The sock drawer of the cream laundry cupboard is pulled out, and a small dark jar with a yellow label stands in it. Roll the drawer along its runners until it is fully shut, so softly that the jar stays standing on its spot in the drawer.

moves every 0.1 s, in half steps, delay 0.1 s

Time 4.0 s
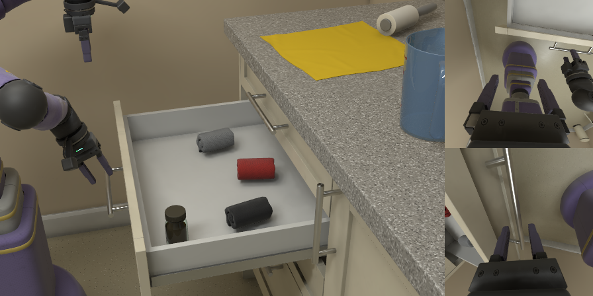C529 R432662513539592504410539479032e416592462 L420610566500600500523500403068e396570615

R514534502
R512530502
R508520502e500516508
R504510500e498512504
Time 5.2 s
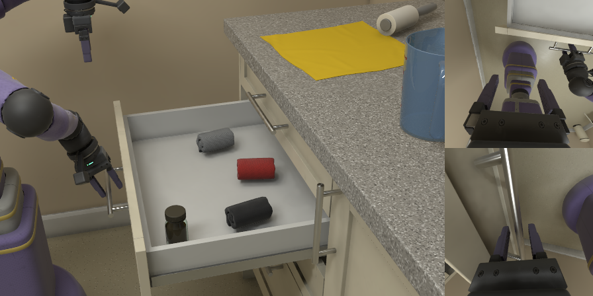C529 R436671513540592503411539478032e416597465 L420610566500600500523500403068e396570615

hold
hold
hold
hold
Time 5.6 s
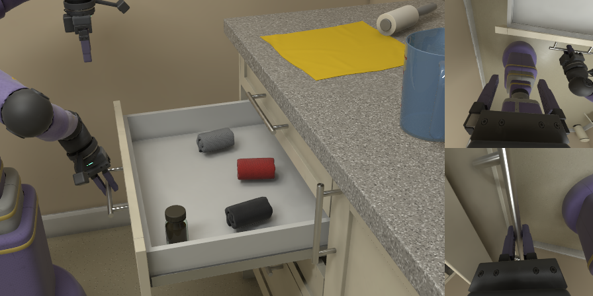C529 R436671513539592503410539479012e416597465 L420610566500600500523500403068e396570615

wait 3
R506498504
R518500505500500498500
R534500509502500494500
R548500513502500490500
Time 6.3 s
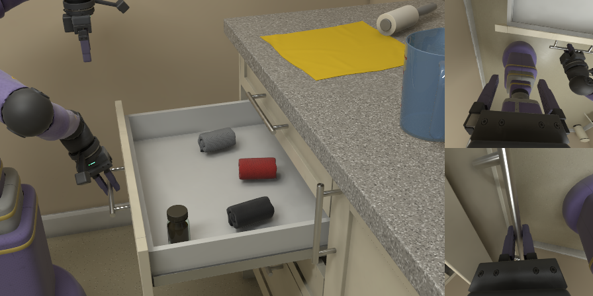C529 R438671514540592502410539479012e417597466 L420609566500600500523500403068e396570615

R558498514504498486500
R563498516504498484500
R554498514504498486500
R542498511502498488500
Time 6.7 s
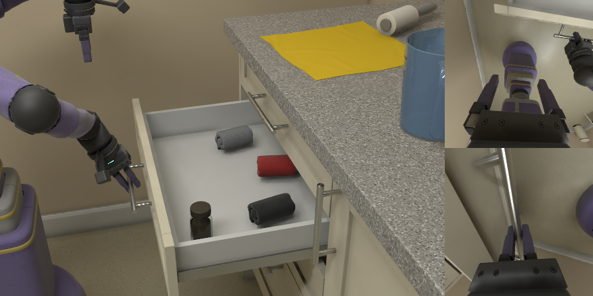C529 R452671517548587504415548480012e419598470 L420610566500600500523500403068e396570615

R526498507502498492500
R518498505502498494500
hold
hold
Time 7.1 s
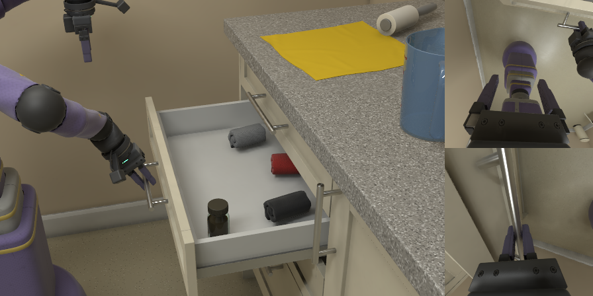C529 R458671518552585505417552481012e420598472 L420610566500600500523500403068e396570615

hold
hold
L498502500
Re506500504 L498506500e506518500
L498510502e508528498
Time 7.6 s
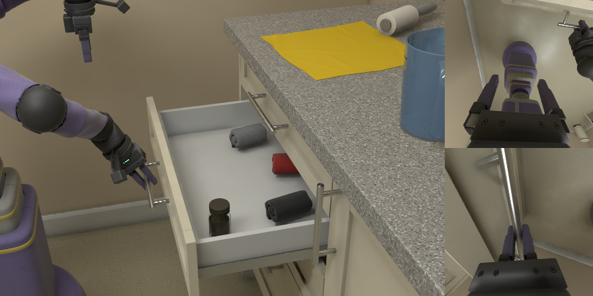C529 R458671518552585506417552481012e420598472 L420610566500600500523500403068e396572615

R500496502e504508498 L496516502e508530500
Re504512498 L496520500e508534500
Re504512496 L496524500e510538500
Re504514494 L498526500e510540500
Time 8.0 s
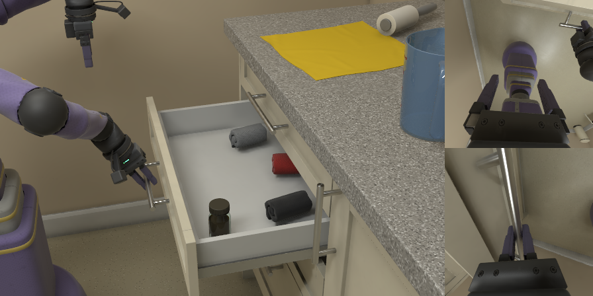C529 R458671518552585506417552480012e421600470 L420614566500600500523500403068e397577616

Re506516494 L498530500e510544500
Re506520492 L496534500e510548500
Re506522492 L496536502e510550502
Re506522494 L496538502e512552502
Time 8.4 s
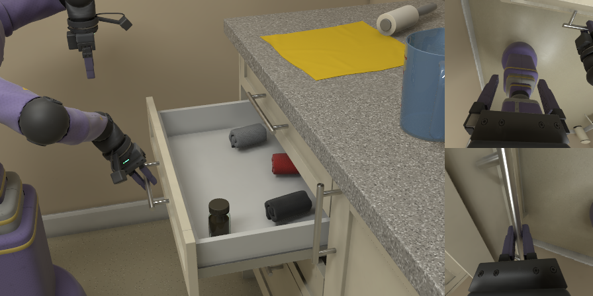C529 R458671518552585506417552480012e421603468 L420621566500600500523500403068e399586616

Re506524494 L498540500e512554500
Re504526494 L498542500e512554500
Re504524496 L496542502e510552502
Re506522496 L496542500e510550502
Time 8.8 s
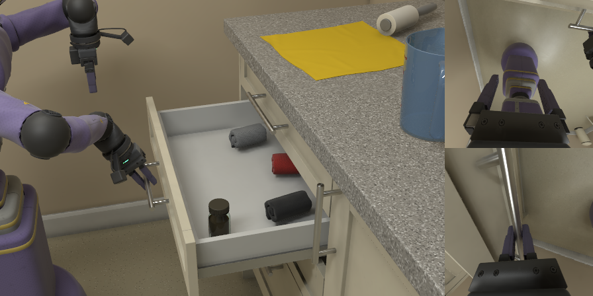C529 R458671518552585506417552480012e422609465 L420631566500600500523500403068e402600616

Re506524496 L498540500e512552500
Re506526496 L498538502e512552500
Re506528496 L496538502e512550502
Re506528496 L496536500e512548500
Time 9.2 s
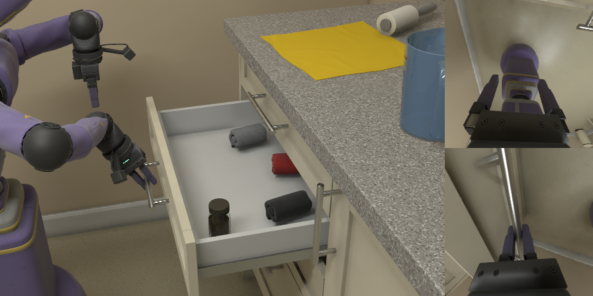C529 R458671518552585506417552480012e422613463 L420640566500600500523500403068e404608617

Re506528498 L498534500e512546500
Re506524500 L498530500e510542500
R500498502e506520500 L496526502e510538500
Re506518500 L496524502e508532498
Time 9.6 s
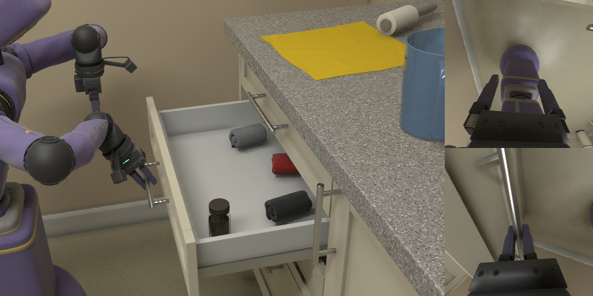C529 R458671518552585506417552480012e422619462 L420647566500600500523500403068e407618617

Re504516502 L498520500e506528500
Re506512504 L498514500e504522500
L498512500e504518502
R500500502 Le504514500
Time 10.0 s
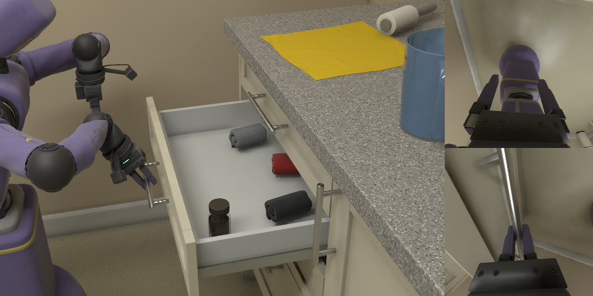C529 R458671518552585506417552480012e423623461 L420652566500600500523500403068e408624617

hold
hold
R510498506500500496500
R524498507502500492500
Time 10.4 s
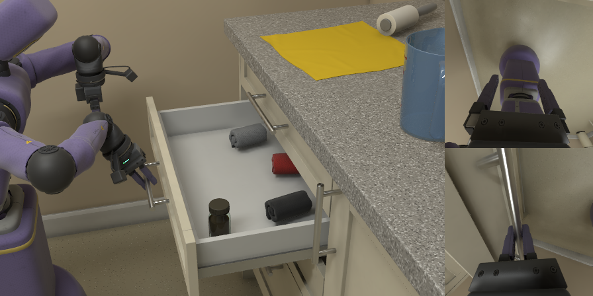C529 R458671518553585506417553480012e423623461 L420653565500600500523500403068e409624616

R540498513504498488500 L498500502
R554498514504498486500
R571498518505500480500
R583498522505500476500
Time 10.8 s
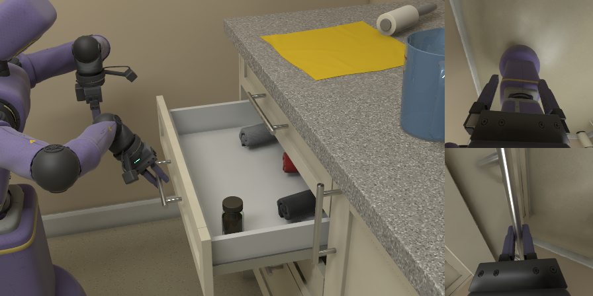C529 R468671521559580508422560482012e426624465 L420653566500600500523500403068e409624616

R589496523505500474500e525508533
R589496523507500472500e523510533
R589496523507500470500e523516537
R587496521507500470500
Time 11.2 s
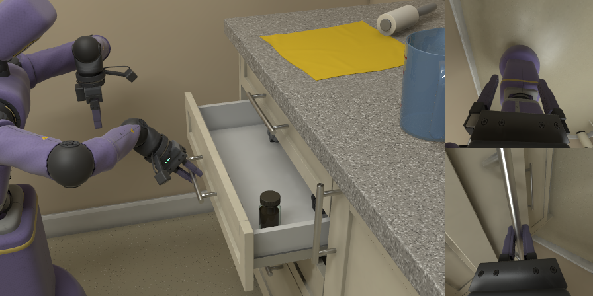C529 R489670526574566511435575485012e431627472 L420653566500600500523500403068e409624616

R583496522507500470500
R579496522507500470500
R569496518505500472500
R557498516505500476500
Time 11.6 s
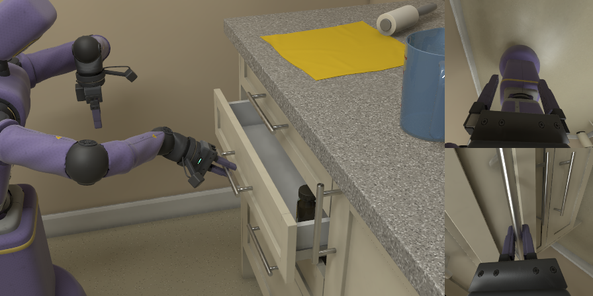C529 R509669531587548514453588489012e435632482 L420653566500600500523500403068e409624616

R542498513504498484500
R530500509502498492500
R520500507
R512500506
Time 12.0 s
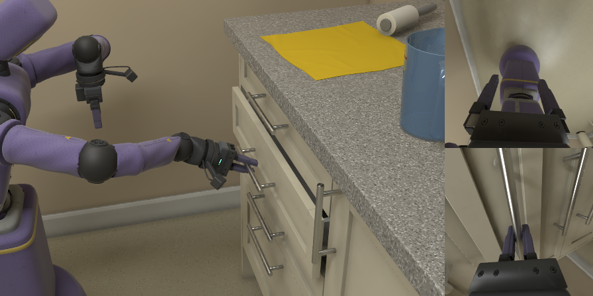C529 R519669533591539515461592491012e437635488 L420653566500600500523500403068e409624616

R510500506
R512500506500500498500
R510500506
R504500504
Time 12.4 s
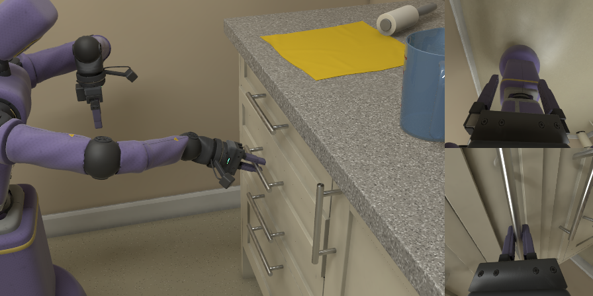C529 R523669534591539515462592491012e438635492 L420653566500600500523500403068e409624616

R500500502
hold
hold
hold
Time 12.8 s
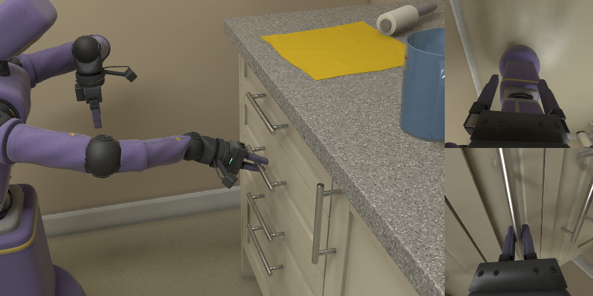C529 R524669534591539515462592491012e438636493 L420653566500600500523500403068e409624616

R500500502500500500515
hold
hold
hold
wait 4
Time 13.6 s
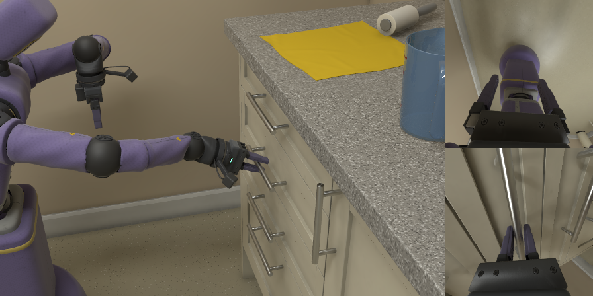C529 R525669535591539515462592491026e438636494 L420653566500600500523500403068e409624617

R490494498
R476490497
R460484493500500500540e495488468
R440480488500500500540e491484452
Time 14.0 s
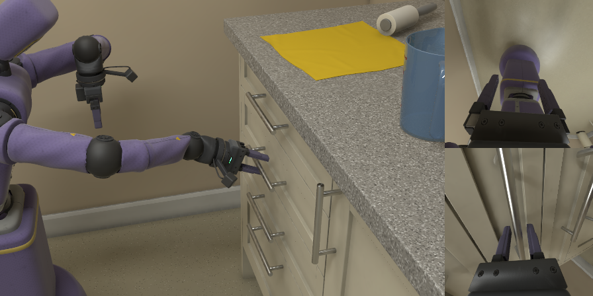C529 R522668534591539515462592491034e437634489 L420653566500600500523500403068e409624616

R424480484500500500527e484486442
R416484484
R417490482
R436494486
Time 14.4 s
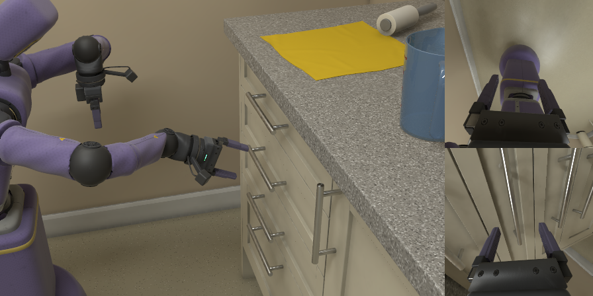C529 R505664531591539515462592491068e433632475 L420653566500600500523500403068e409624616

R456496491
R476498497
hold
hold
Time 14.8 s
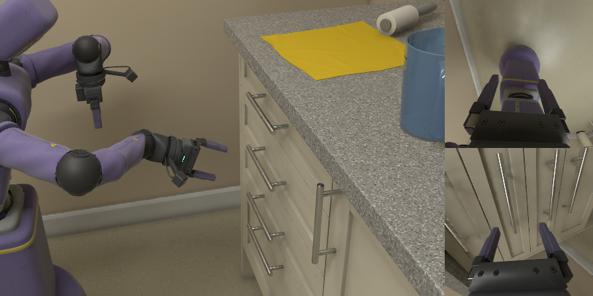C529 R497664529591539515462592491068e431632472 L420653566500600500523500403068e409624616

hold
hold
hold
hold
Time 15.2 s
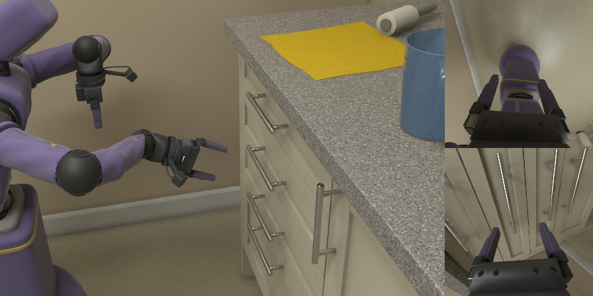C529 R497664529591539515462592491068e431632472 L420653566500600500523500403068e409624616

hold
hold
hold
hold
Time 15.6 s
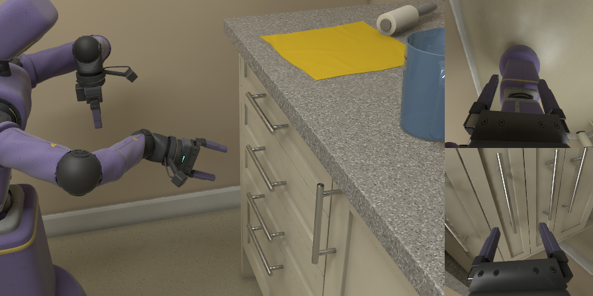C529 R497664529591539515462592491068e431632472 L420653566500600500523500403068e409624616

done
